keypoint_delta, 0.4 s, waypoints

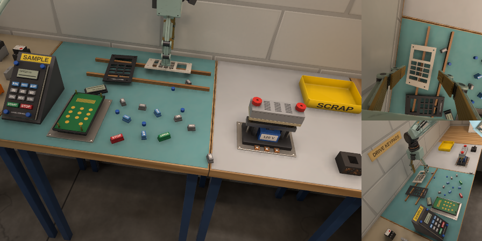R -11 588 970, -1 100 -3, -8 -3 -100, 115. Camera 669, 5 70 71, 100 -6 0

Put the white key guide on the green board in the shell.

R506515504507498505497504506
